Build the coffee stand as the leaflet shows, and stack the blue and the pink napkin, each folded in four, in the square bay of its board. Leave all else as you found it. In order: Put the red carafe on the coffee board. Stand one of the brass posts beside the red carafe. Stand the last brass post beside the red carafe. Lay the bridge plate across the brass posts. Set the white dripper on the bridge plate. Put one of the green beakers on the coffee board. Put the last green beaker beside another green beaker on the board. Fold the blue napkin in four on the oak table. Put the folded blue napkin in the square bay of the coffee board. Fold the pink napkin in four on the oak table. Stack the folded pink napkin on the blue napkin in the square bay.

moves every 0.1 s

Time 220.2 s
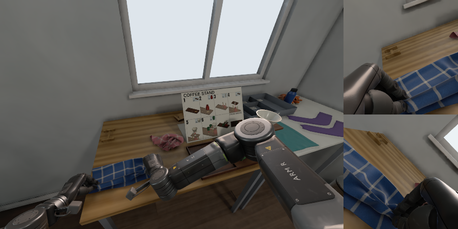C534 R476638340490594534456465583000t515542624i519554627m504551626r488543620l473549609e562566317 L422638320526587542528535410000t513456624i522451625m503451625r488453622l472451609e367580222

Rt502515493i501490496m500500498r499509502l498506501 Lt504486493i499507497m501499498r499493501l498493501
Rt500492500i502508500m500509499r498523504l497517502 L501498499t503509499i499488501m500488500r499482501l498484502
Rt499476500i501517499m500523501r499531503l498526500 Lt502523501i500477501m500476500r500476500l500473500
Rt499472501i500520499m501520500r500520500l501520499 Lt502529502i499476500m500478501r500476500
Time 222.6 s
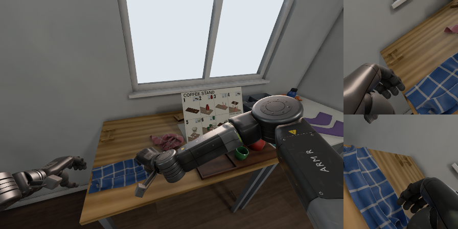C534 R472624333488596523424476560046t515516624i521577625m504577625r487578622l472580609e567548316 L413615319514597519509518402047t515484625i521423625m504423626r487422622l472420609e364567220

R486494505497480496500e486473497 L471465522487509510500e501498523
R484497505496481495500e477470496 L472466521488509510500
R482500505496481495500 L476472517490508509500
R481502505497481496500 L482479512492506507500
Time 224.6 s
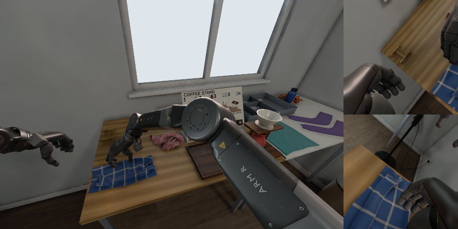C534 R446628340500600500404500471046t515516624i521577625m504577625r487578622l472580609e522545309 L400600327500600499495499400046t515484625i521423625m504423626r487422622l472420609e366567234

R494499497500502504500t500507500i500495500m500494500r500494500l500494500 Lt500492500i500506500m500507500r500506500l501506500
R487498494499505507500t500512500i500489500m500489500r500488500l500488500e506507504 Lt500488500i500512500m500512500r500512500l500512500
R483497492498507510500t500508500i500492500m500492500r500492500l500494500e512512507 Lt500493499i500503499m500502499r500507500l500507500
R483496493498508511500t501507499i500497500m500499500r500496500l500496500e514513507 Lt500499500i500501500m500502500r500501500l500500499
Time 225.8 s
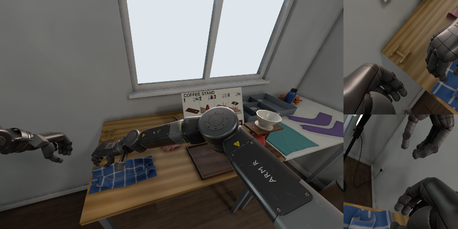C534 R426624336461592502409461514018t515532624i521564625m504565625r487566622l472568609e534555314 L400601328500600499495499400018t515468624i521435625m504435625r487434622l472432609e366567234

R496493503497517508500
R498493504496518506500i500501500
R502494504496518505500
R505495505496518504500e505501501 L502499499
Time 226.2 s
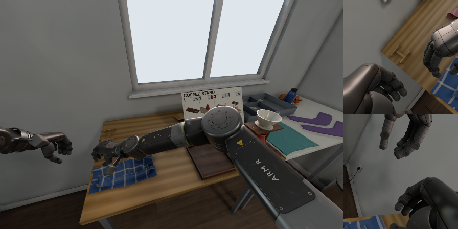C534 R425622338455589507417456535022t515529624i521565625m504565625r487566622l472568609e536555314 L400601328500600499495499400022t515471625i521435625m504435625r487434622l472432609e366567234

R510497507495518502500e507504502 L506504499501498500500
R513499507495518501500e506500501 L512509500501496499500
R517500507495518500500e504495501 L519516501502493497500
R519501506495517499500e504494501 L523519501503491496500
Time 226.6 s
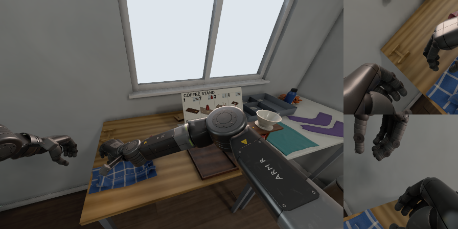C534 R430621342456589512432458560022t515528624i521565625m504565625r487566622l472568609e539555315 L405606328503600501502501400022t515472625i521435625m504435625r487434622l472432609e366568234

R522503506494517498500e506496501 L526522501503490496500
R524504504493517497500e508498501 L526521502503490496500
R526505503493516496500e508498501 L526522501503490496500
R527507502493515495500e510501502 L526523501503490496500
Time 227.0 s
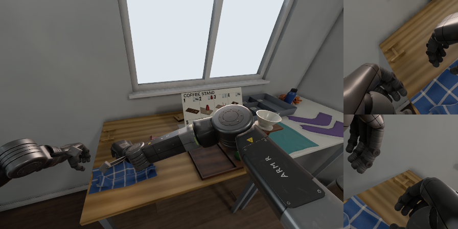C534 R440624344463592513446467578022t515528624i521565625m504565625r487566622l472568609e542555316 L415615329508599506516505401022t515472625i521435625m504435625r487434622l472432609e367573238

R528507501493513495500e509499502 L525522501503491496500
R529509500493513494500e512503502 L524522501502492496500
R530509499493512494500e513504501 L521521502502494497500
R529510498493511494500e512504501 L518521502501495498500
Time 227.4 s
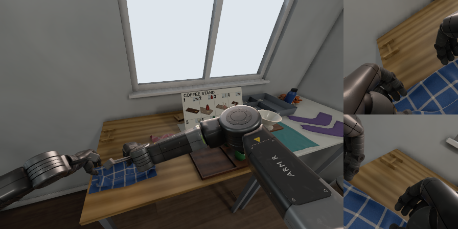C534 R452628344472596510459479589022t515528624i521565625m504565625r487566622l472568609e548556317 L424625331512599510526507404022t515472625i521435625m504435625r487434622l472432609e370580243

R529509497494510494500e510499501 L515522502501497499500
R528510496494509494500e508497501 L513521502501498500500
R526509496494508494500 L510516502
R524509496495507495500 L507512501
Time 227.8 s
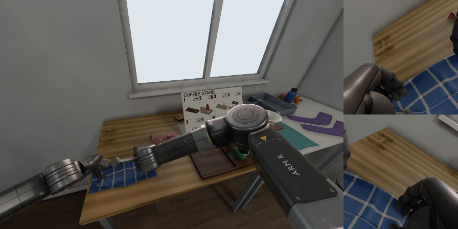C534 R461632343480598505468489594022t515528624i521565625m504565625r487566622l472568609e552555317 L428631331513599511529507405022t515472625i521435625m504435625r487434622l472432609e373585246

R516505497497504497500 L504507500
hold
R501499499
hold
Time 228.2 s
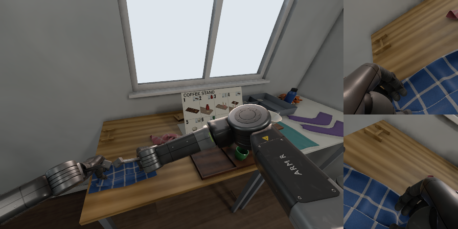C534 R465633342483598503471492595022t515528624i521565625m504565625r487566622l472568609e553555317 L429634332513599511529507405022t515472625i521435625m504435625r487434622l472432609e374586246

L501498499
R501501499 L501500499500500499500
R501504500499500501500 L501503500
R500508501498500502500 L500508500500500497500
R500511502498500504500 L501512501501500496500
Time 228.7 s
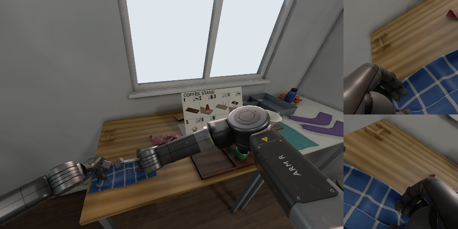C534 R465635342482598502471493595022t515528624i521565625m504565625r487566622l472568609e554556317 L429635332514598511529507405022t515472625i521435625m504435625r487434622l472432609e374587246

R501512502499500504500 L500512501501500496500
R501511501499500504500 L500510501501500497500
R501506500 L501506500
R500503499 L501503500500500499500
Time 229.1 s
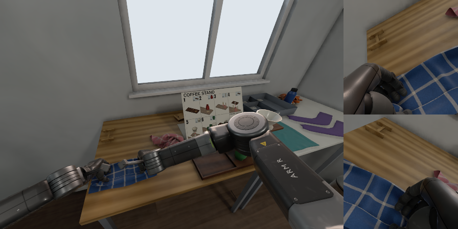C534 R465640343477597500471493596022t515528624i521565625m504565625r487566622l472568609e555561317 L429640332519597512529506405022t515472625i521435625m504435625r487434622l472432609e374588244

R500502499 L501502499
hold
Lt501500499
Rt499499501
hold
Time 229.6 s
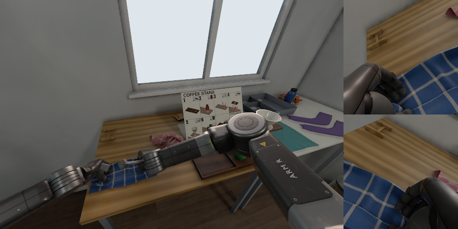C534 R464640343477597500471493596022t515529624i521565625m504565625r487566622l472568609e555562318 L429640333520597512529506405022t515471624i521435625m504435625r487434622l472432609e373588244

R501501499t500495501i500503500m500504500r500504500l500503500 L501501499t500504500i500497500m500497500r500497500l500497500
R502501498t500488500i500509500m500509500r500509500l500509500 L502501497t500510500i500492500m500490500r501490500l500491500
R502501496500500500500t500480500i500514500m500514500r500511500l500514500 L502501496t500518500i500487500m500483499r501483499l501488500
R502501495499500500500t500473499i500517500m500515500r500512500l500516500 L502501495t500525500i500484500m500479499r501479499l500484500
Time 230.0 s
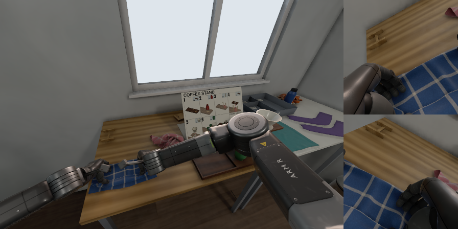C534 R465640342477597500471493596044t516518624i521577625m504577625r487576622l472580610e555561317 L429640332520597512529506405043t516481624i521424625m504422625r488421621l473422609e373588244

R503501494t499470498i500516500m500516500r500514500l501514499 L502501495499500500500t500530498i500483500m500479499r500481499l501487500
R503501495t499474497m500511500r500513500 L503501494t500532496i500482500m500484500r500484500l500484496
R503501495t499483497r500509500l500504499 L503501494t499526496i500488500r499491501
R502500496500500500500t499492498m500504500r500505500 L502501495m500494501r499495501
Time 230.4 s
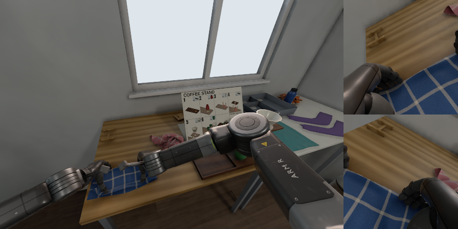C534 R465640341477597499471494596083t516491622i521590625m504589625r487589622l472592608e556561317 L430640330520597511529505405096t516516621i521404626m504403625r488402621l473407608e373588243

R502500496t499506502i500498500m500499500r500498500l500497501 L502499496500500500500t499505499m500499501r499500500
R502500496t499517503i500494500m500496500r500494500l500493501 L502499496t499495502m500501501r500502500l499497499
R502501496499500499500t500525503i500491500m500494500 L502500496499500500500t499482505i500503500m500504500r500507500l499501500
R502501497t500526501i500491500m500494500 L502501496t500474506i500507501m500506500
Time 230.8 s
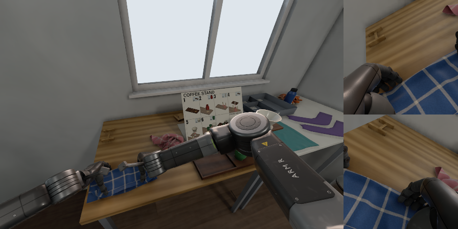C534 R466640340477597498471496596069t516501625i521584625m504586625r488584622l472585610e556561318 L430640329520597511529505405095t515513622i521405626m504402625r487405622l473406607e373588243

R502501497t500517500m500495500r500496500l500497500 L502501497t500469504i499510501m500508500
R502501497t499508499i500496500m500495500r500493500l500494500 L502501497t500476502m500505500r500502500
R502501497500500500500t499503499i500495500m500493500r500490500l500491500 L501502497500500500500t499486501i500503500m500502500r500502500l500501501
R502501497m500493500r500491500l500491500 L501502497t498496499i500499499m500501500r500503500l500503501
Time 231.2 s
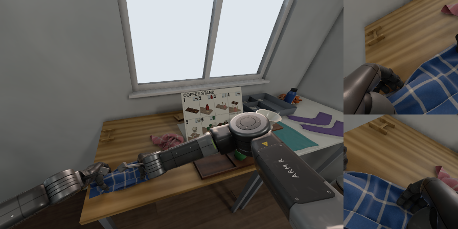C534 R466640338478597497471496596046t516517624i521577625m504579625r488577622l472579609e556561318 L430640328521597510529503404064t517491626i520414627m504410625r487410622l472407608e373588243

R503501497t499500500i500496500r500492500l500493500 L501501497t498501499r500504500
R502501497499500500500m500496500r500494500l500495500 L501501496500500501500t498503499i500498499l500503501
R502501497i500498500m500497500r500495500l500496500 L501501496t498503499i500501500m500503500r500505500l500504501
Ri500498500m500497500r500496500l500497500 L501501495r500505500l500505500
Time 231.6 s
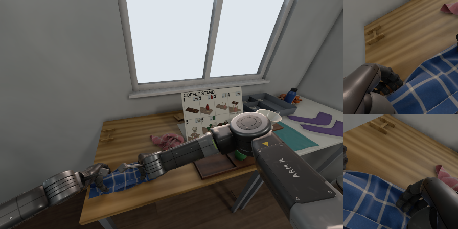C534 R466640338478597497471497596040t516518624i521573625m504573625r488570622l472571609e557561317 L431640326521597509529503404065t517491625i521412625m504411625r487414622l472412609e372588242

Rr500497500 L501500495500500500500l500504500
Rm500498500r500497500l500498500 Li500502500m500502500r500503500l500503500
Rt500501500i500499500 Lm500502500
Rr500498500l500498500 Lr500502500
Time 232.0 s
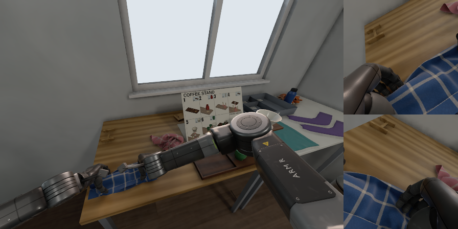C534 R466640337478598497471497596038t516518624i521571625m504570625r488566622l472568609e557561317 L431640325521597509529503404063t516492625i520415626m504414625r487418622l472417609e372587241

Rm500499500 Lm500502500l500501500
Ri500499500r500498500
Lr500501500l500501500
Rm500499500l500499500
Lr500501500
hold
R501498499 L501497499
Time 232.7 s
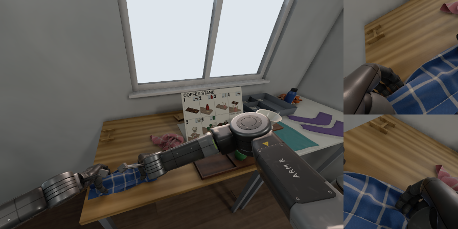C534 R466640337478598497471497596036t516518624i521570625m504569625r488565621l472566609e557561317 L431640325521597509529503404062t516492625i520415626m504415625r487420622l472418609e372587241

R501493498t499501500i500502500m500502500r499504500l500505500 L501493499r500497500l500497500
R502486499i500504500m500505500r500509500l500509500 L501486500500500501500i501499500m500499500r500494500l500495500
R503478499500500498500m500505500r500510500l501510500 L501479500500500502500r500494500l500494500
R507477500501500496500e501478499 L497476498499500504500i500499500r500496500
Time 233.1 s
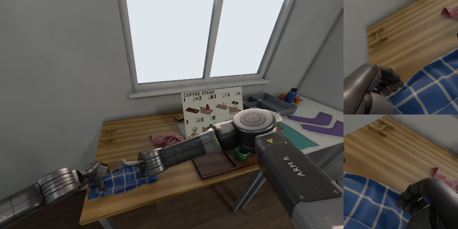C534 R467635337479598496471498596039t515519624i521573625m504573625r488572622l472574610e558558317 L431635325520598509529503404063t515493625i521414626m504414625r487415622l472413609e372586242

R514479500501500493500 L491478494497500506500
R521484501501500491500 L485482492496500508500
R525487502502500489500 L482486491495501510500
R523489502502500489500 L483488492495501511500
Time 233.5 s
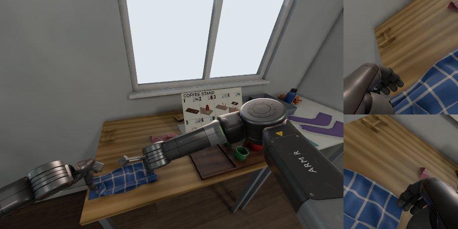C533 R476629338492600499471499596040t515519624i521574625m504574625r488575622l473577610e560550317 L424628322507600503529501404064t515493625i521414626m504414625r487413622l472412609e370582242

R519491501501500491500 L487491493496500509500
R513494500500500494500 L491494494498500506500
R507497499500500497500 L496496497499500503500
R502499499
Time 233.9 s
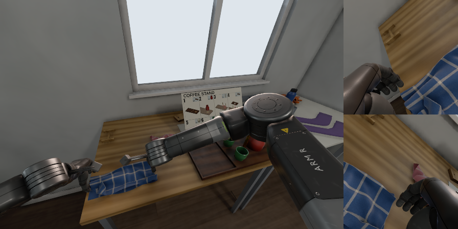C533 R480627338500600499471501596040t515519624i521574625m504574625r488575622l473577610e561546316 L420626321500600500528500404064t515493625i521414626m504414625r487413622l472412609e370580242

hold
hold
R501503494t500503500i500499500r500498500l500498500e496499500 L506504500t500495500i500504500m500505500r500505500l500503500
R501508488t501508499i500497500m500499500 L512509500
